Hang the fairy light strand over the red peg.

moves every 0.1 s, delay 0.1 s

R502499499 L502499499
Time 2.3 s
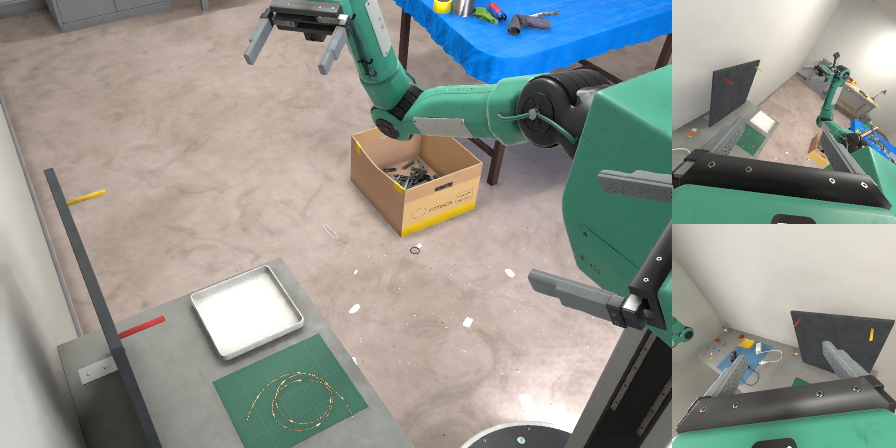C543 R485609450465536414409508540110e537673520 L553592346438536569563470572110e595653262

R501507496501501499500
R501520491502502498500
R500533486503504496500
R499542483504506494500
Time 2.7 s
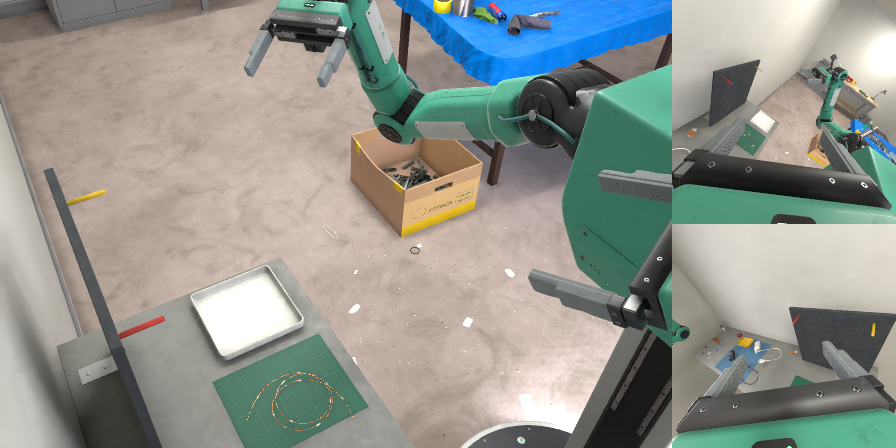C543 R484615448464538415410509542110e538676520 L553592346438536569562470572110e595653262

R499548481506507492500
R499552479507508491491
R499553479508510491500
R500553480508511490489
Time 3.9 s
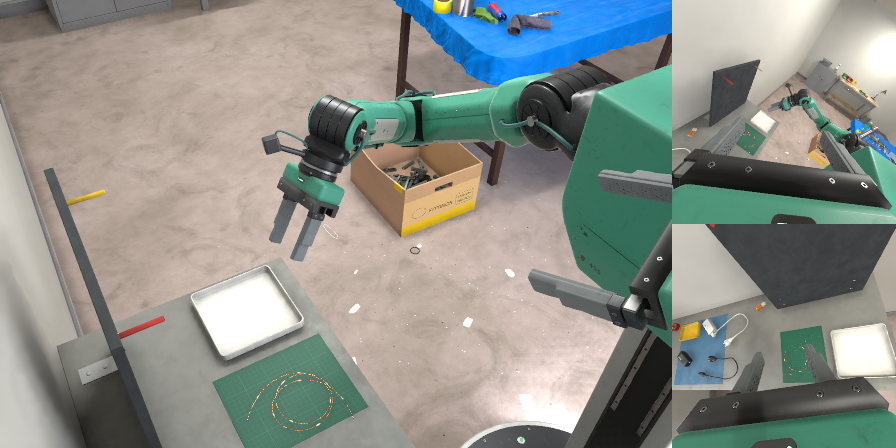C543 R482680423462580454447522582060e544680520 L553592346438536569562470572110e595653262

R505547480509511488500
R505547480509512488489
R505548479509512488500
R505549479509511488491
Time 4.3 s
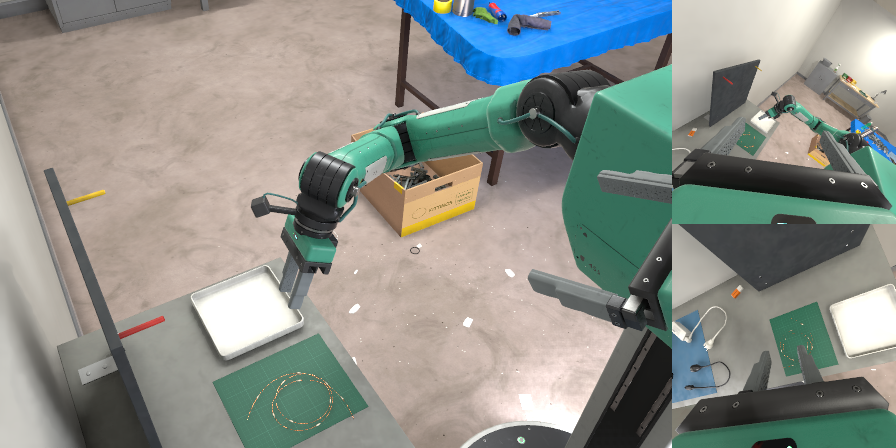C543 R483700415471591471466519592039e537686510 L553592346438536569562469572110e594653262

R506549479509511488500
R506550478509511488500
R506550477508510489500e491514466
R506550477507510490500e489509470
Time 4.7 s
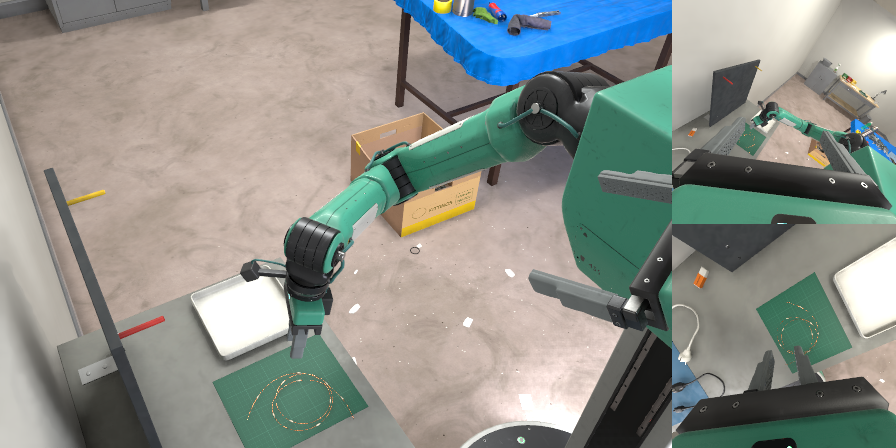C543 R485722406485598487484511598030e533696494 L553592346438536569562470572110e594652262

R504549481507509492500e489504475
R505551482506508492500e494508473
R504548486505506494500 L502499501
R504545491503504495500
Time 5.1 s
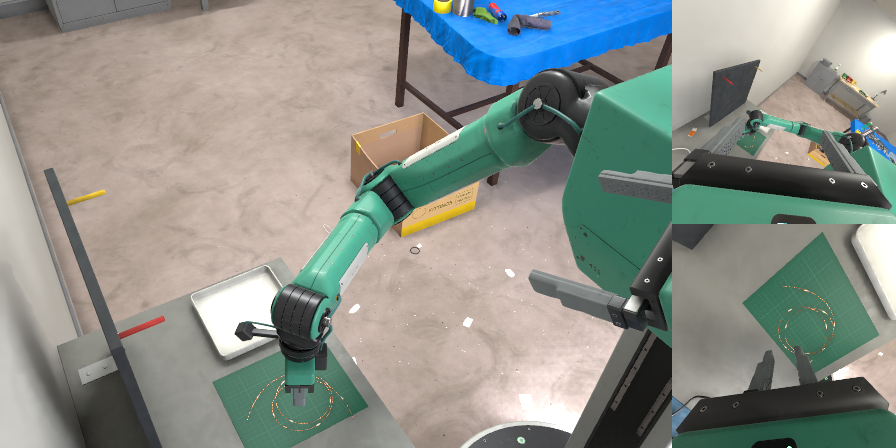C543 R486744398497600498497502600030e529699483 L553592346438536569562469572110e594652262

R502538496502503497500
R502530498
R501518500
R501507500
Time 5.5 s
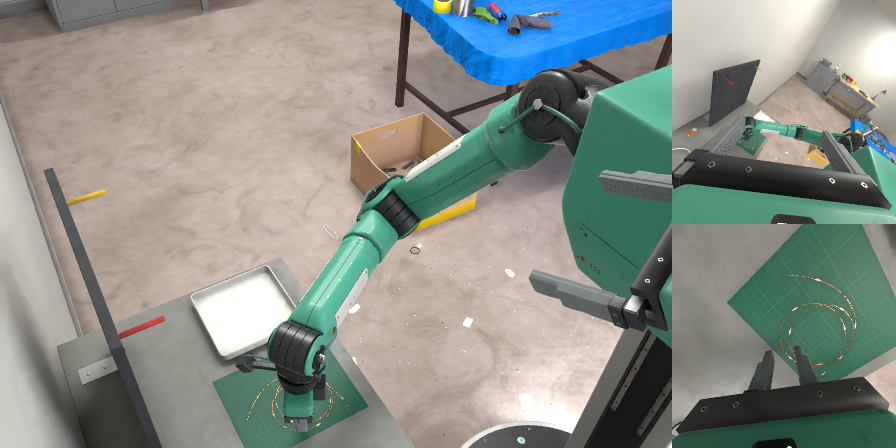C543 R487759396501600501501499600030e531703477 L554592346438536569562469572110e594652262

hold
R501499500
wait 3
R501498501
hold
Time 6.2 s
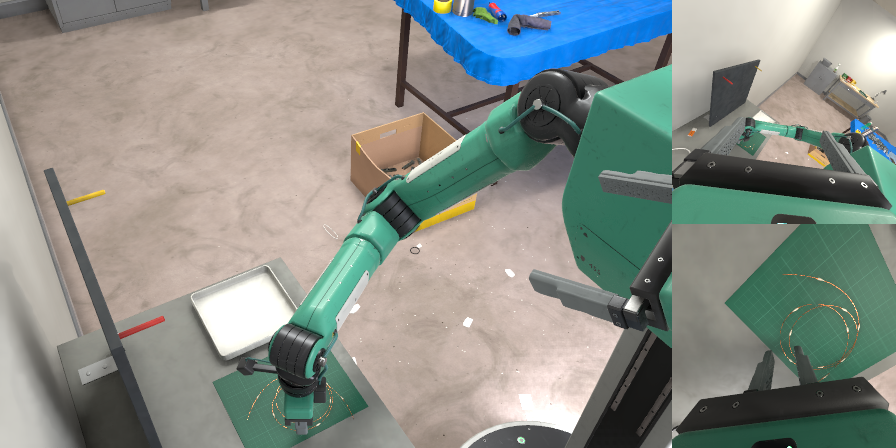C543 R487760396500600500501500600030e532703477 L554592346438536569562469572110e594652262

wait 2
R501500500
R501502501
R500503502
R500503502
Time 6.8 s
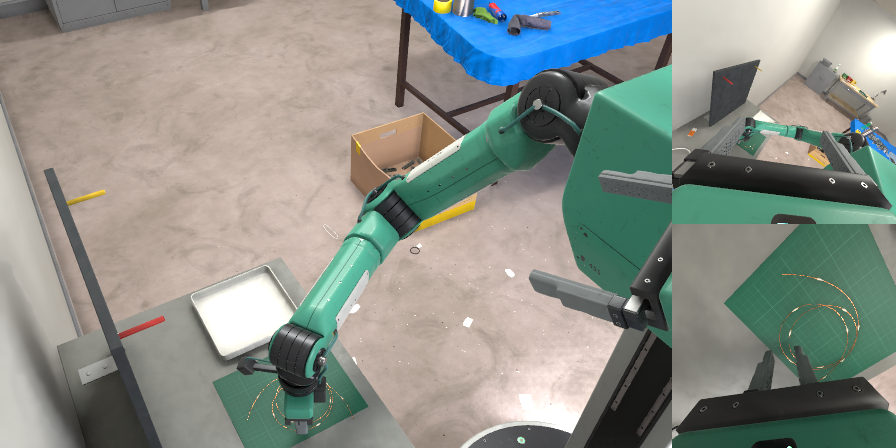C543 R487760396500600500501500600030e532703477 L554592346438536569562469572110e594652262

R499503502
R500504501
R500504501
R500504501
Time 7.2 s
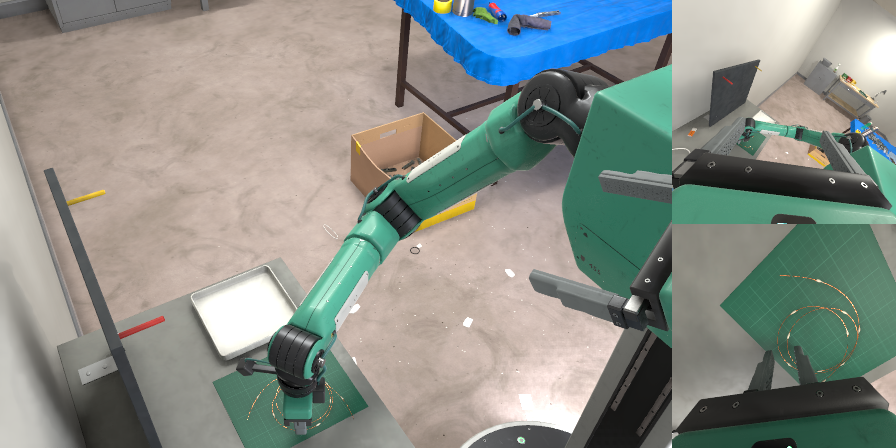C543 R486762397500600500501500600030e532704477 L554592346438536569562469572110e594652262

R500503501
R501504500
R501504500
R501503500
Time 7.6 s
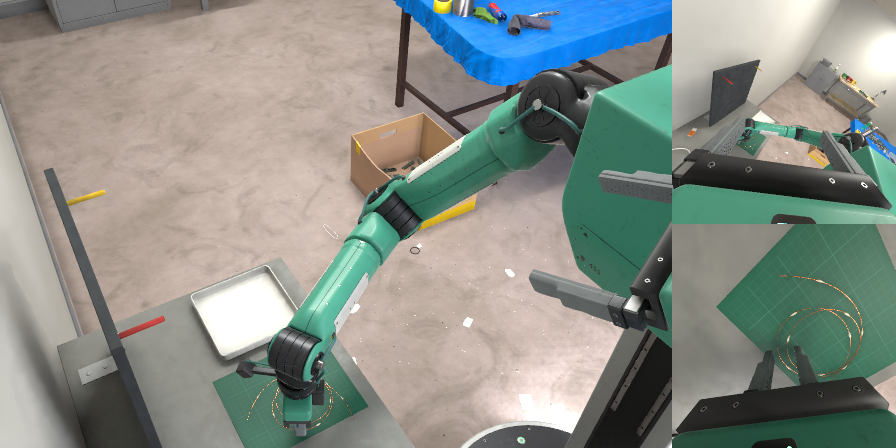C543 R486764397500600500501500600030e533704477 L554592346438536569562469572110e594652262

R501502500
R501503500
R501503501
R501503501
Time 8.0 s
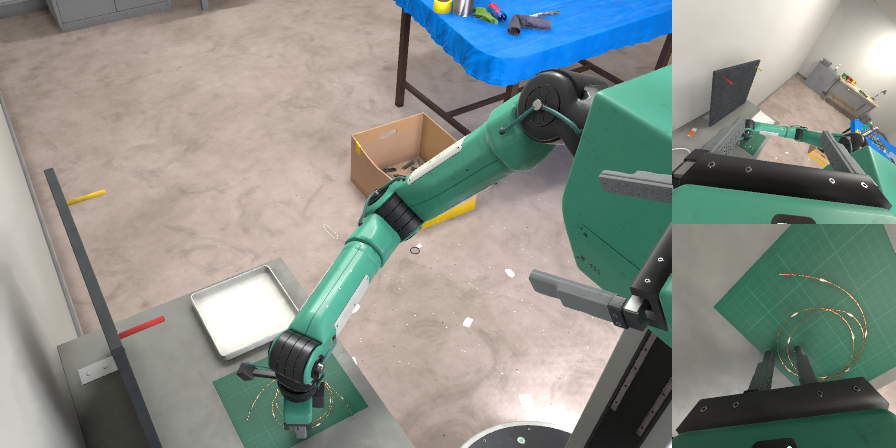C543 R486766397500600500501500600030e533704477 L554592346438536569562469572110e594652262

R501499500
hold
hold
hold
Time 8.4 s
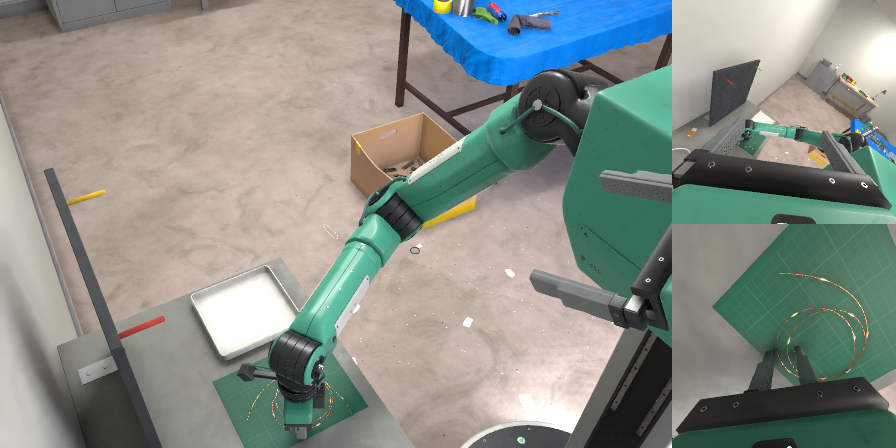C543 R486766397500600500501500600030e533704477 L554592346438536569562469572110e595652262

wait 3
R500499501500500501496
hold
R501500501500500500500
hold
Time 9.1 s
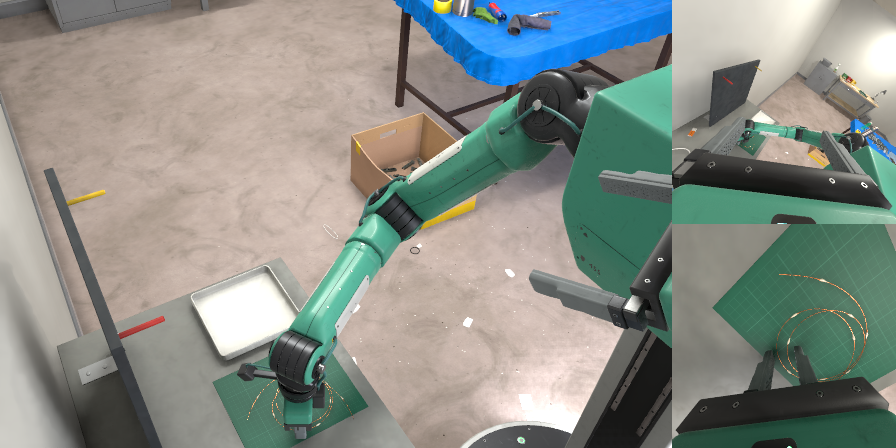C543 R486766397500600500501500600030e533704477 L553592346438536569562469572110e594652262

hold
R501499500500500500496
hold
R501500500500500500496
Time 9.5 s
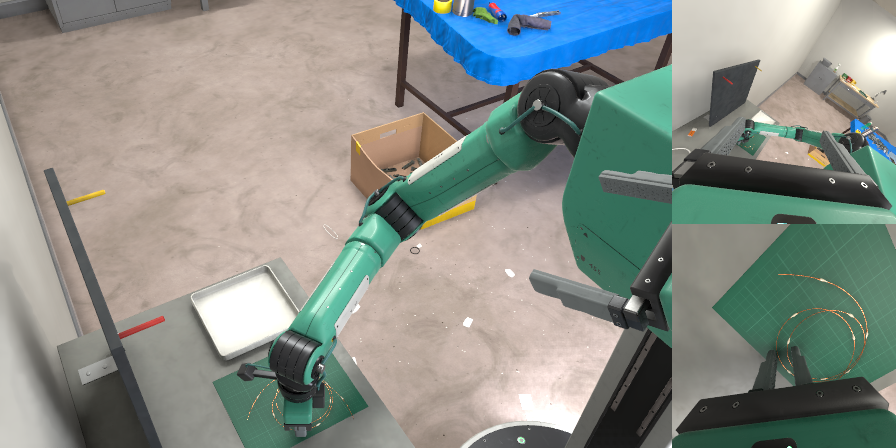C543 R486766397500600500501500600022e533704477 L554592346438536569562469572110e594652262

hold
R501499500500500500496
hold
R501499500500500500496
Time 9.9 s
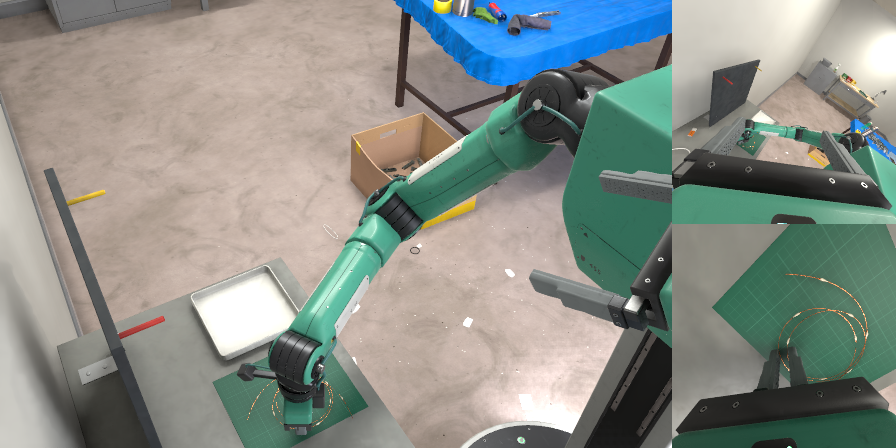C543 R486766397500600500501500600014e533704477 L554592346438536569562469572110e594652262

hold
R501499500500500500497
hold
R501499501500500501497
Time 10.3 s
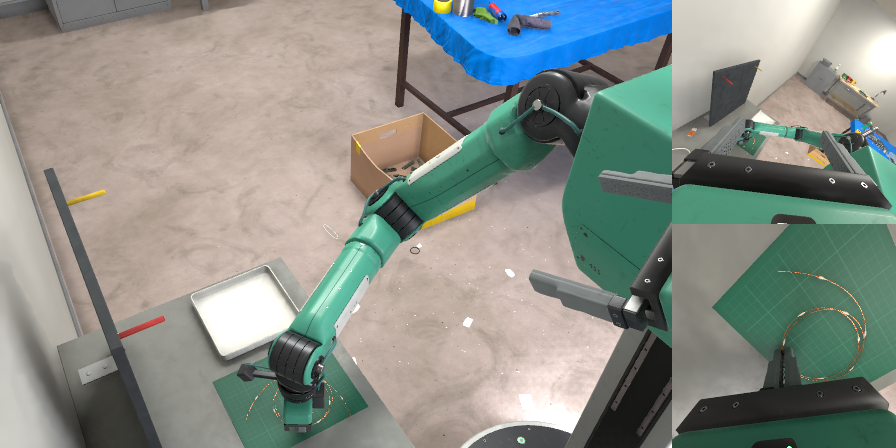C543 R486766397500600500501500600003e533704477 L554592346438536569562469572110e594652262

hold
R501500500500500500500
hold
hold
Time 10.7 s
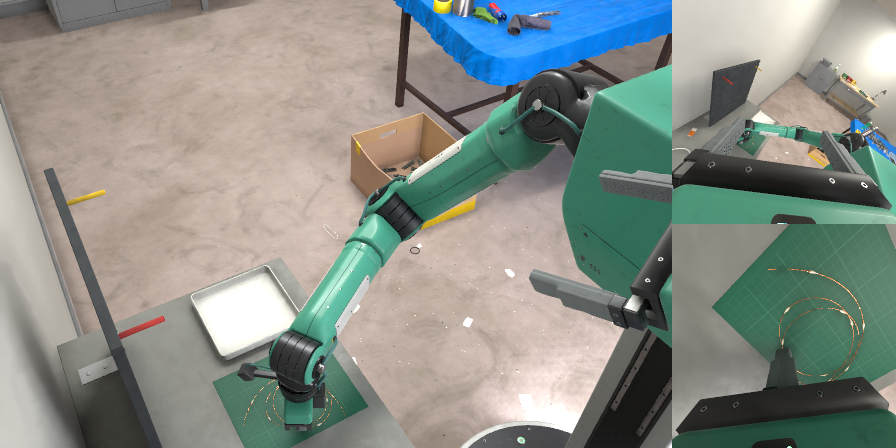C543 R486766397500600500501500600000e533704477 L554592346438536569562469572110e594652262

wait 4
R501493501
R501486501499501501500
R500478501497503502500
R501474500494506503500
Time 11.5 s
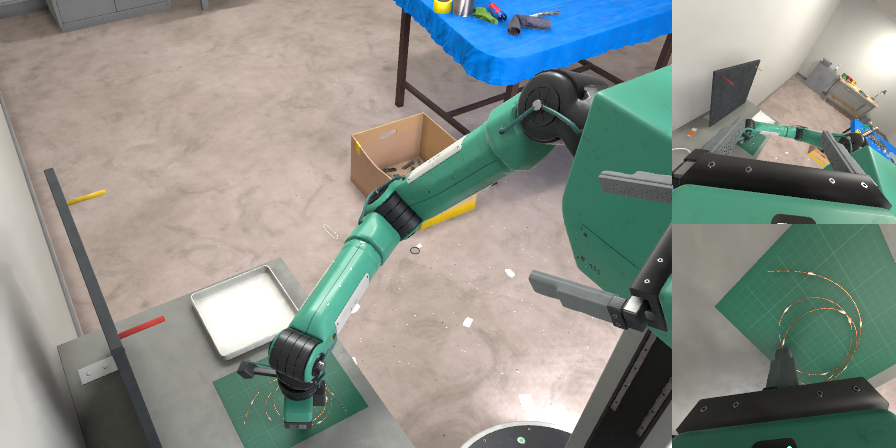C543 R486764397500600500501500600000e533704478 L553592346438536569562469572110e595652262

R501474500494506503500
R501478501495505503500
R500486500497503502500
hold
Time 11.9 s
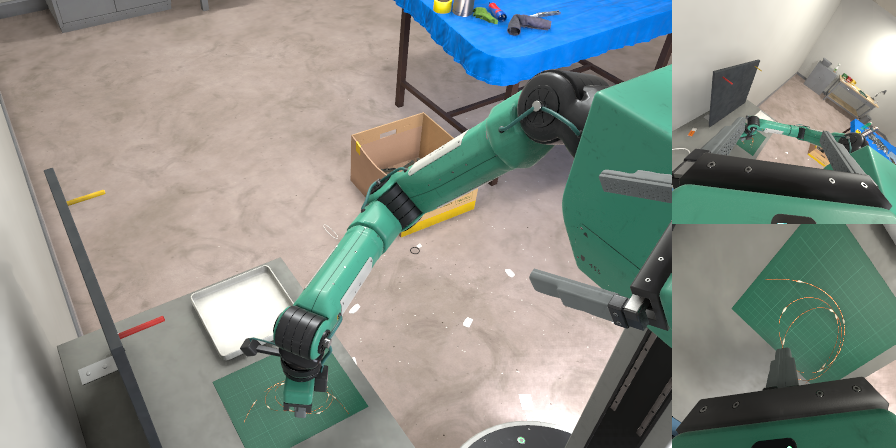C543 R486754397495600492509508599000e534702483 L554592346438536569563470572110e594652262

hold
hold
hold
hold
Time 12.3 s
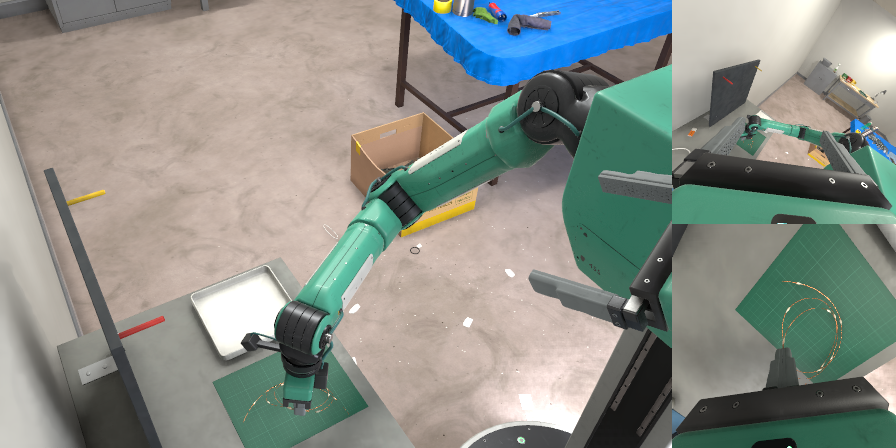C543 R486753397494599491510509599000e534702483 L553592346438536569562469572110e595652262

hold
hold
hold
hold
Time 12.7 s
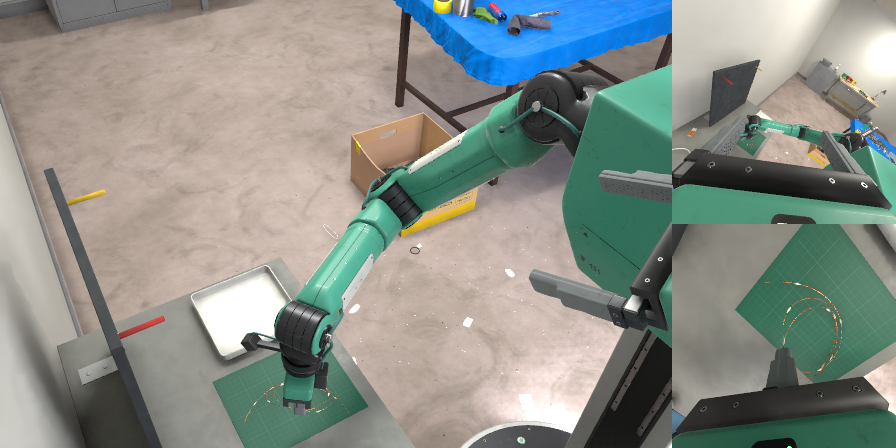C543 R486752397494599491510509599000e534702483 L554592346438536569562469572110e594652262

hold
hold
hold
hold
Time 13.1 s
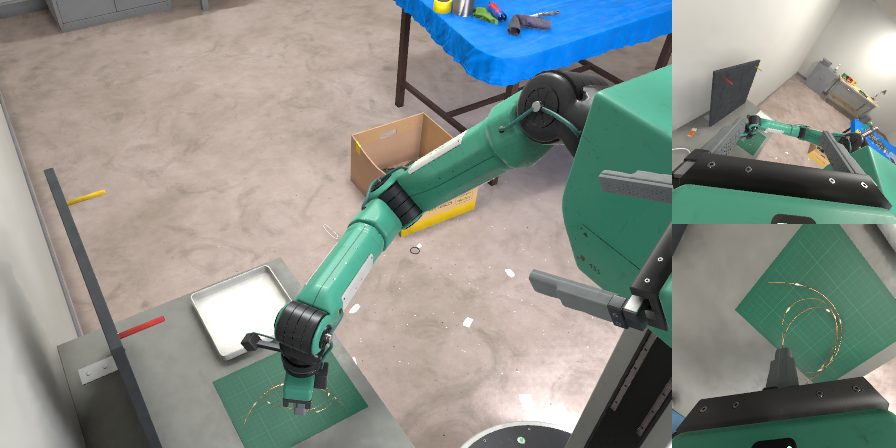C543 R486753397494599491510509599000e534702483 L554592346438536569562469572110e594652262

hold
hold
hold
hold
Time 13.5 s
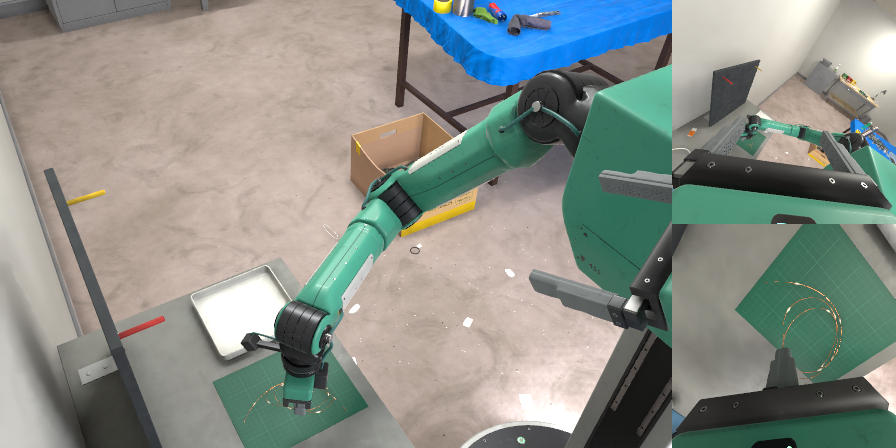C543 R486753397494599491510509599000e534702483 L554592346438536569562469572110e594652262

hold
hold
hold
hold
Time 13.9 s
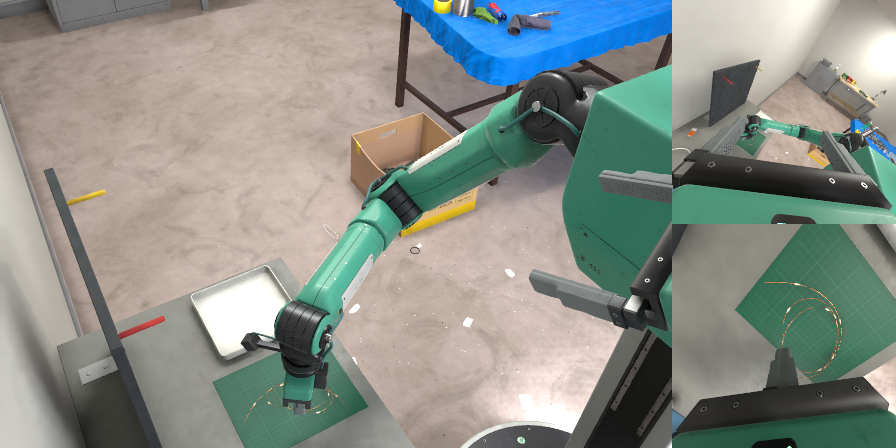C543 R486753397494599491510509599000e534702483 L554592346438536569562469572110e594652262

hold
hold
hold
hold
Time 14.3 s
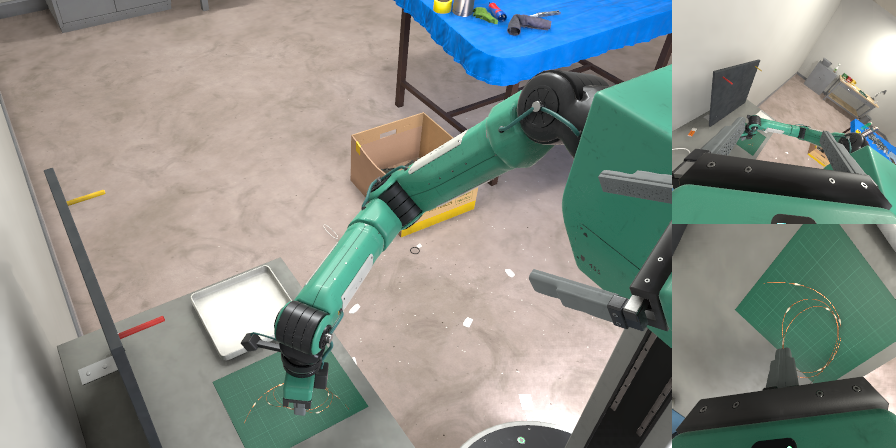C543 R486753397494599491510509599000e534702483 L554592346438536569562469572110e594652262

hold
hold
hold
hold
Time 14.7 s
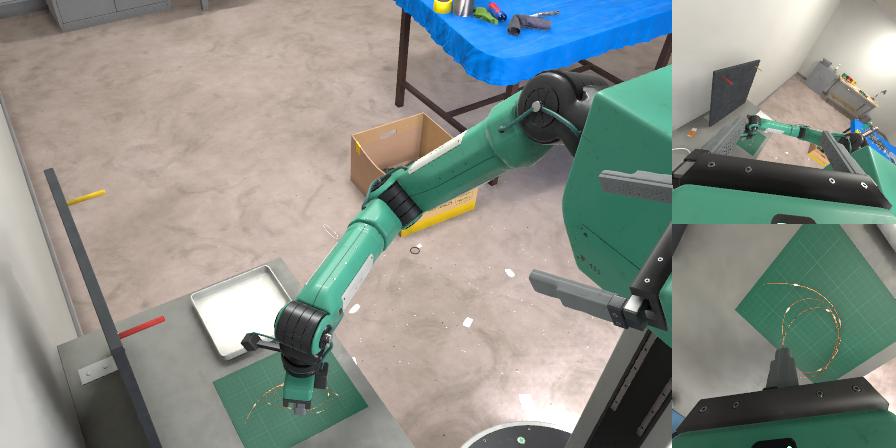C543 R486753397494599491510509599000e534702483 L554592346438536569562469572110e594652262

hold
hold
hold
hold
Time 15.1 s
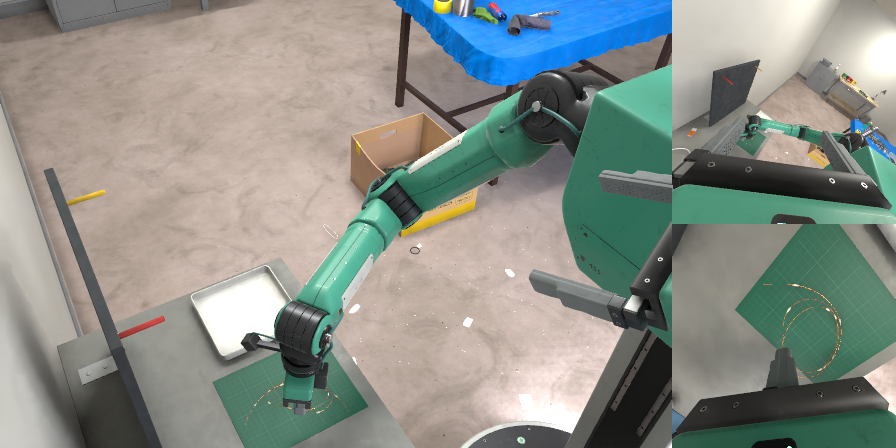C543 R486753397494599491510509599000e534702483 L554592346438536569562469572110e594652262

hold
hold
hold
hold
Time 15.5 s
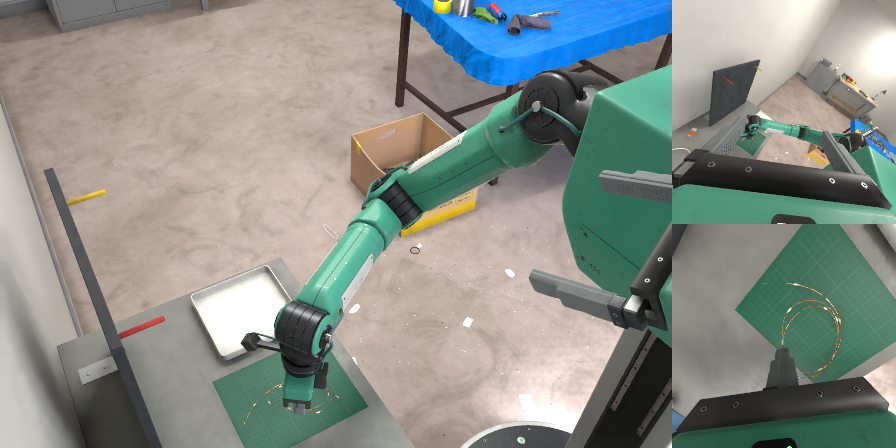C543 R486753397494599491510509599000e534702483 L554592346438536569562469572110e594652262

hold
hold
hold
hold
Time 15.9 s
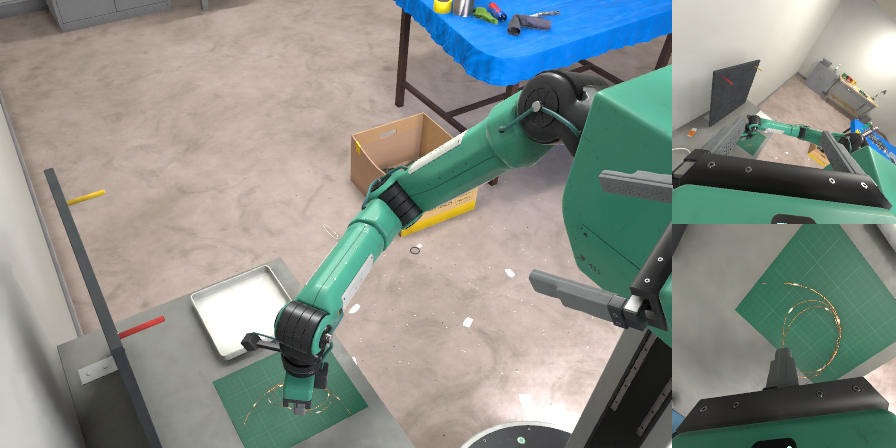C543 R486753397494599491510509599000e534702483 L554592346438536569562469572110e594652262

hold
hold
hold
hold
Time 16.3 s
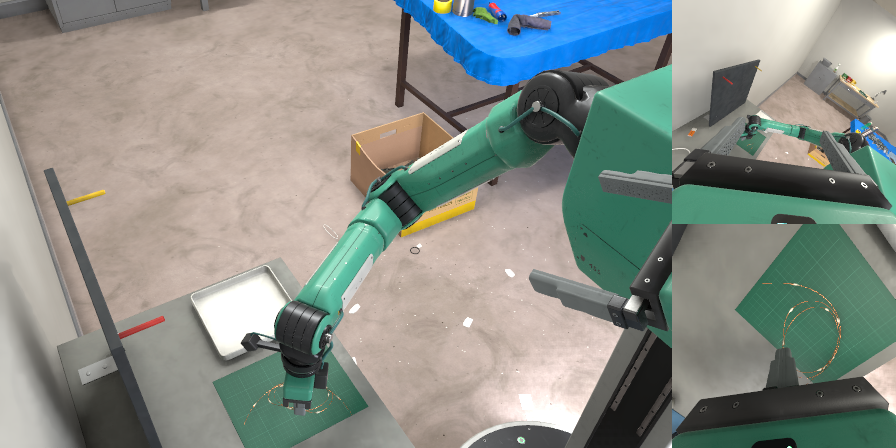C543 R486753397494599491510509599000e534702483 L554592346438536569562469572110e594652262

hold
hold
hold
hold
hold
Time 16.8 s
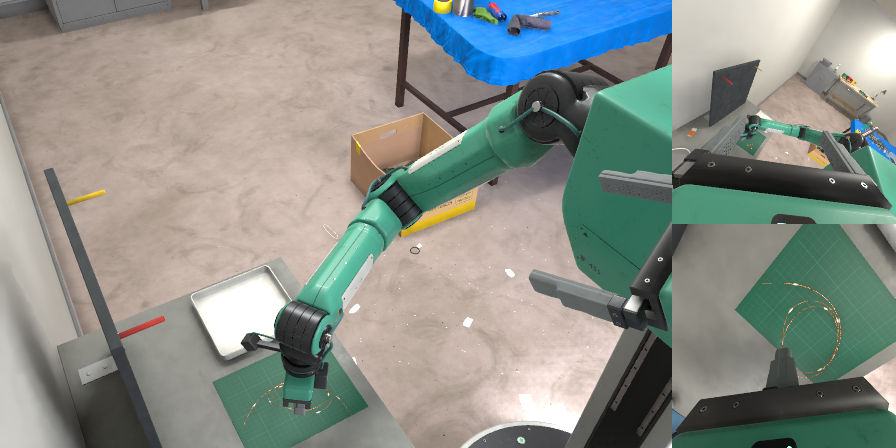C543 R486753397494599491510509599000e534702483 L554592346438536569562469572110e594652262

hold
hold
hold
hold
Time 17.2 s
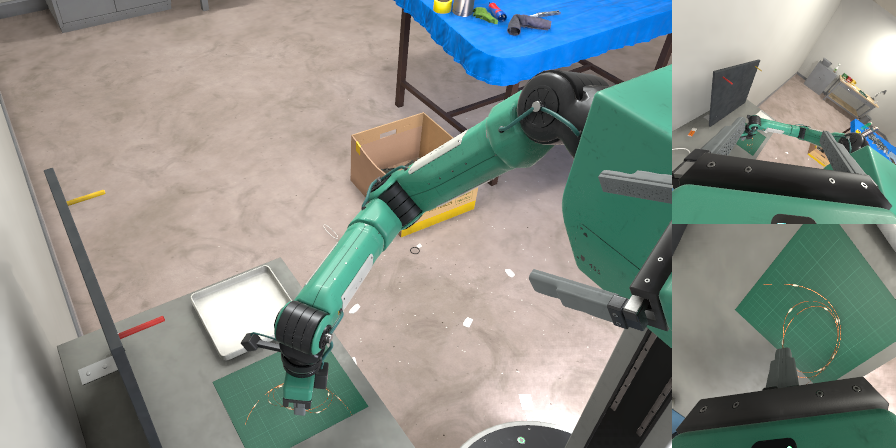C543 R486753397494599491510509599000e534702483 L554592346438536569562469572110e594652262

hold
hold
hold
hold
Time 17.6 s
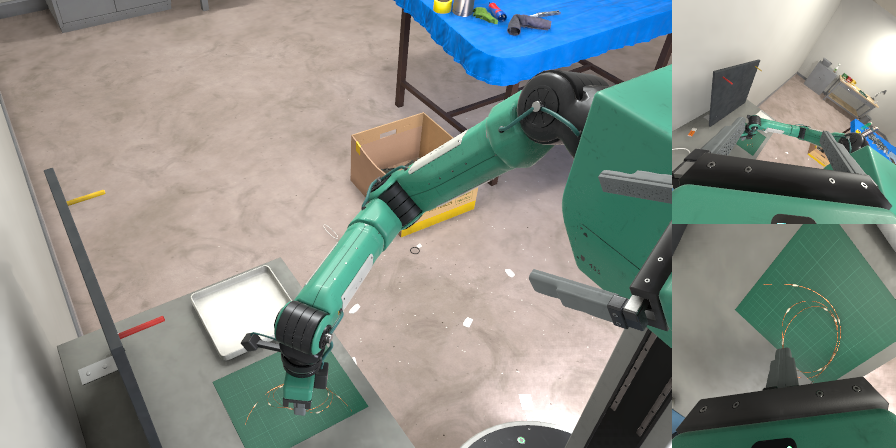C543 R486753397494599491510509599000e534702483 L554592346438536569562469572110e594652262

hold
hold
hold
hold
